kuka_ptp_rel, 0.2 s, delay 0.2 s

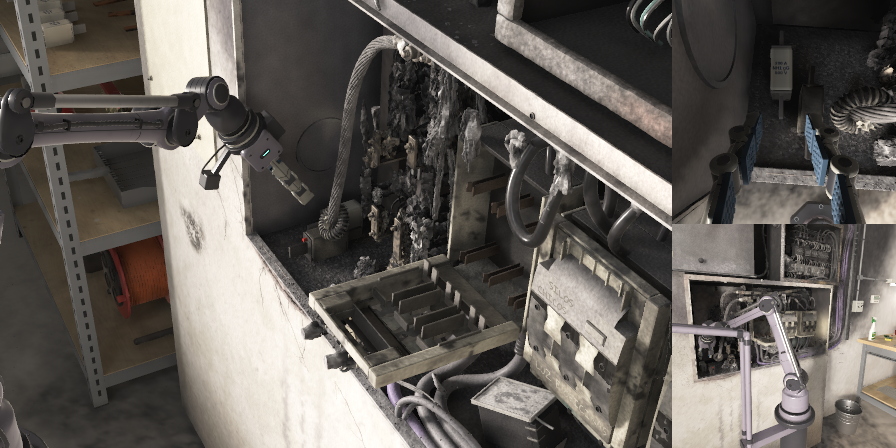R joints -31 23 114 -18 59 33, 552 256 122, 57 3 -82, 5 -100 -1, 39. Camera 9 -902 935, 39 72 -57, 88 -47 1

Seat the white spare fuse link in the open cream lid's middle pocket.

PTP_REL {A1 0.72, A2 4.96, A3 2.81, A4 -1.22, A5 -1.86, A6 -0.18}
GRIP(42.2)
